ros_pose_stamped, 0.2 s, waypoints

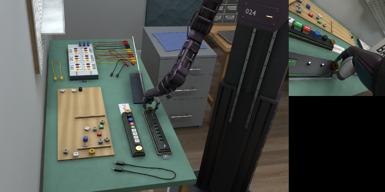R 149 -361 44, 0 -1 -100, 29 -96 1, 20, tips 13 17 104, 13 62 106, 5 37 61, -8 34 52, -18 33 48. Base. Camera 1223 225 896, -73 -42 -54, -54 84 7
pose: {position: {x: 0.1493, y: -0.3609, z: 0.0438}, orientation: {x: 0.990, y: 0.144, z: -0.003, w: 0.003}}
gripper: {position: 0.0197}
thumb: {thumb_x: 0.0131, thumb_y: 0.0172, thumb_z: 0.1040}
index: {index_x: 0.0131, index_y: 0.0622, index_z: 0.1056}
middle: {middle_x: 0.0053, middle_y: 0.0367, middle_z: 0.0608}
ring: {ring_x: -0.0081, ring_y: 0.0341, ring_z: 0.0523}
little: {little_x: -0.0178, little_y: 0.0327, little_z: 0.0477}
base: {forward: 0.0000, left: 0.0000, turn_left: 0.000}

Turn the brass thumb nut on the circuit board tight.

pose: {position: {x: 0.1502, y: -0.3612, z: 0.0441}, orientation: {x: 0.870, y: 0.492, z: 0.001, w: 0.002}}
gripper: {position: 0.0202}
thumb: {thumb_x: 0.0133, thumb_y: 0.0166, thumb_z: 0.1041}
index: {index_x: 0.0131, index_y: 0.0624, index_z: 0.1056}
middle: {middle_x: 0.0053, middle_y: 0.0368, middle_z: 0.0620}
ring: {ring_x: -0.0081, ring_y: 0.0340, ring_z: 0.0552}
little: {little_x: -0.0174, little_y: 0.0324, little_z: 0.0492}
base: {forward: 0.0000, left: 0.0001, turn_left: 0.000}
